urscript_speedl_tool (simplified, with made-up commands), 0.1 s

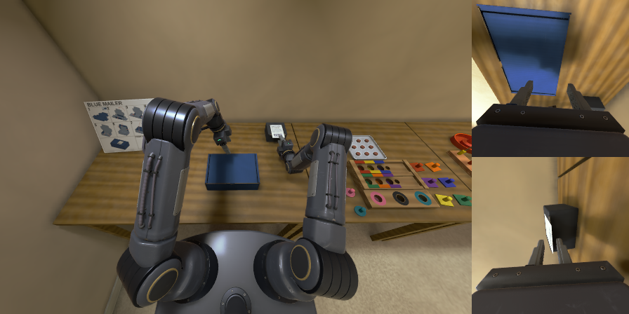R 266 690 645, -11 17 98, 2 99 -17, 24. L -38 589 510, 30 95 0, 0 0 100, 70. Base. Head 0 53. Camera 773, 0 80 60, 100 0 0

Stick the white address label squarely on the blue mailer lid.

right: speedl(in_tool([-0.001, 0.001, 0.084, 0.00, 0.00, 0.00]), a=5)
right: rq_move(199)
left: speedl(in_tool([0.000, -0.004, -0.002, 0.00, 0.00, 0.00]), a=5)
left: rq_move(93)
set_base([0.000, 0.000, 0.00])
set_head([0.00, 0.00])
